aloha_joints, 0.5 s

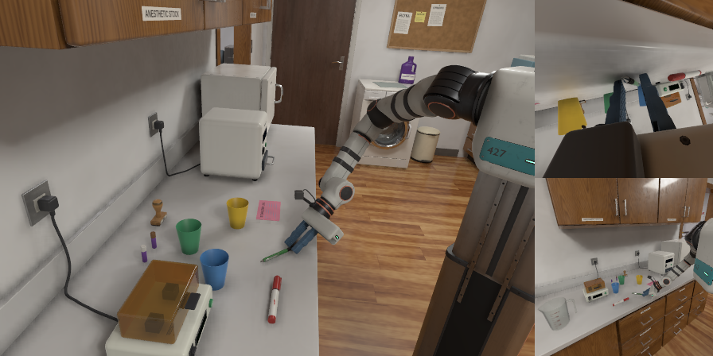R joints -50 58 88 -102 -12 -15, 310 -393 16, 76 -10 -64, 13 99 0, 25. Torso joints 923. Camera 883 182 600, -58 -70 -43, -78 62 5
[-0.866, 1.014, 1.529, -1.774, -0.205, -0.255, 0.26, 0.923]

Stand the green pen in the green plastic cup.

[-0.864, 1.005, 1.535, -1.686, -0.202, -0.308, 0.00, 0.922]
